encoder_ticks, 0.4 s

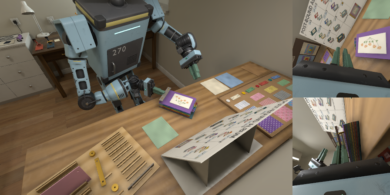R joints 32 19 -73 115 -67 -60 -11, 405 18 58, 96 27 -1, -1 0 -100, 3. L joints 62 40 -45 128 -151 72 -29, 531 127 183, 76 -36 -54, -62 -13 -78, 10. Torso joints 456. Base. Camera 803 -449 600, -55 47 -69, 67 74 -3
2412,2268,1222,3353,1282,1361,1926,3,2750,2500,1542,3504,333,2867,1718,10,456,0,0,2048

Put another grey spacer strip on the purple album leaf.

2410,2268,1222,3345,1275,1365,1934,0,2751,2500,1542,3503,333,2866,1718,10,456,0,0,2048
